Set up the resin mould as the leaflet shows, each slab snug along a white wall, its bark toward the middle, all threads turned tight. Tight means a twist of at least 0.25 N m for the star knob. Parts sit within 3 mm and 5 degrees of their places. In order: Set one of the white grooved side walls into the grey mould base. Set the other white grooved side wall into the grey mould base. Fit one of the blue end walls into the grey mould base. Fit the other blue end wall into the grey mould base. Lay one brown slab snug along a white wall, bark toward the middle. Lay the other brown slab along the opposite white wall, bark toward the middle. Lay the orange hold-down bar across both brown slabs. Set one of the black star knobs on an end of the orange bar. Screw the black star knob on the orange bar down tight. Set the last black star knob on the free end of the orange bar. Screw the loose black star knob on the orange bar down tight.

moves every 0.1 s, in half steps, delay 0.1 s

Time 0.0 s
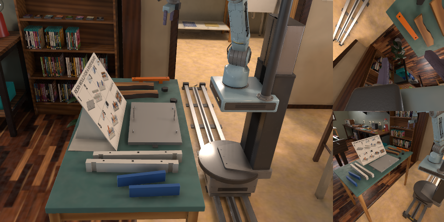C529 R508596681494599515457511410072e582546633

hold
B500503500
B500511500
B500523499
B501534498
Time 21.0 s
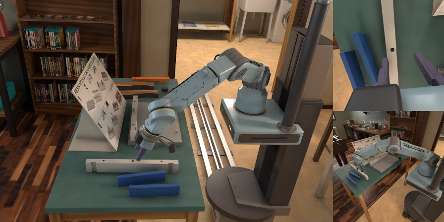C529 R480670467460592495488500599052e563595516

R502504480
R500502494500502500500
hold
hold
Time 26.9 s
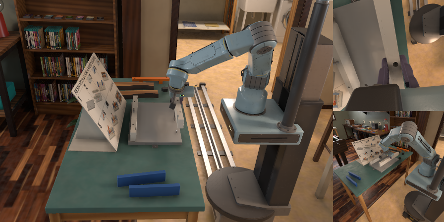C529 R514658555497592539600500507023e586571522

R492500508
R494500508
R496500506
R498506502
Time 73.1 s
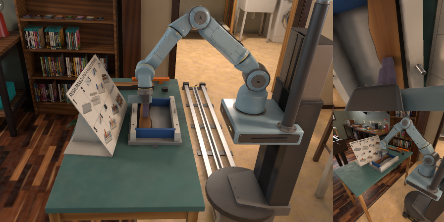C529 R482675550504595468400501492000e535572594

R484510500
R484510500
R486510498
hold
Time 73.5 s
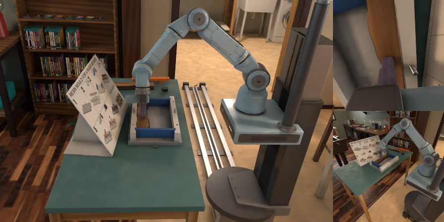C529 R479675550503595468400501492000e533574594

hold
R498510500
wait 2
R498492506
R496474512
R498454520500502500500
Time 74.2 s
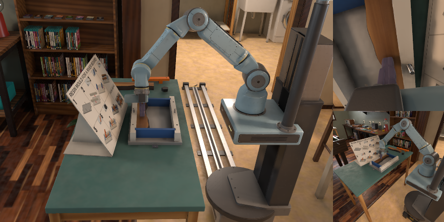C529 R478673551504595468400501492000e533574594

R496448528500506500508
R490464538500516500500
R484486550500526500513
R478500568498536500500
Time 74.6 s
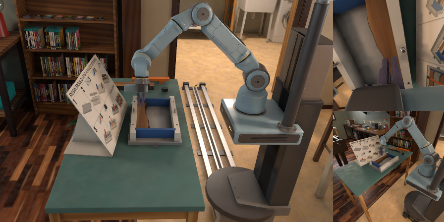C529 R477665558501595468400501501008e538569597

R474502582498546500512
R470504592500552500500
R468506596500554500513
R470508596500554502500
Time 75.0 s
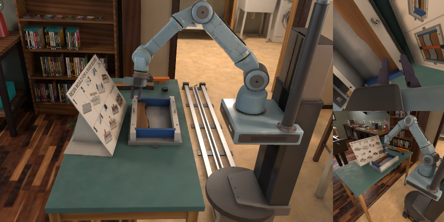C529 R471665576489594469406501535027e539568603

R470510598500554502512
R470512596500554502500e496506516
R468516598500554500512e492512512
R470518596500554502500e488516512
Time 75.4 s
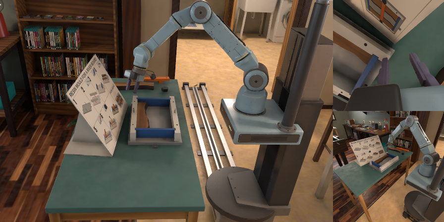C529 R464668597476594475428501570045e540568608

R470520598500554502513
R472520598500552500500
R470522598500552500510
R474522588500548502500
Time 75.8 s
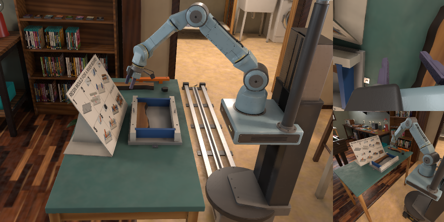C529 R458672619468594486461501592064e537572611

R478518576502542502504
R484512560502532500500
R488508538500522500500
R494504518
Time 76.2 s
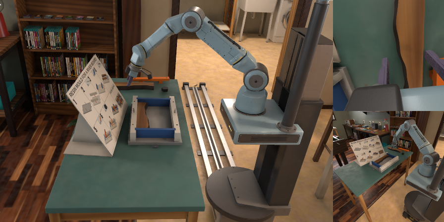C529 R453675634465594496489500599072e533578613

hold
R500500500502500500500
hold
hold
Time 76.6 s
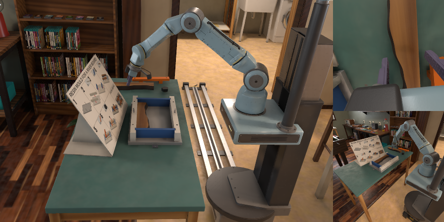C529 R453675635464593497492500600072e532579613

hold
R498516504500502500500
R496532506498504500496
R492538506
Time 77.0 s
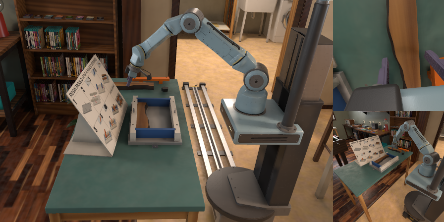C529 R453676636464593498492500600072e531580613

R488530504500500502489
R492518504
R498506506500500500481
R500500506
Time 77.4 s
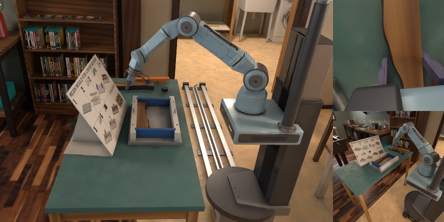C529 R451683637464593497493500600060e529584615

hold
hold
R500500502
hold
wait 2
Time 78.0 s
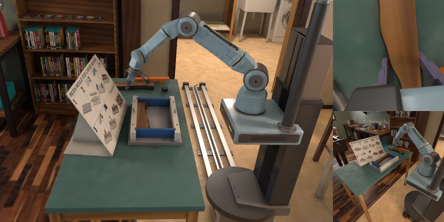C529 R451683638464593497493500600055e529585615

R500482500
R502460498500502500500
R506438490500506500500
R510430478500512500500
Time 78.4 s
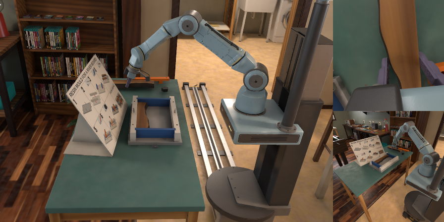C529 R451677637464593498495501600055e530583615

R518440462502522500500
R528454446502530498500
R538468428500540498500
R544474418500548500500
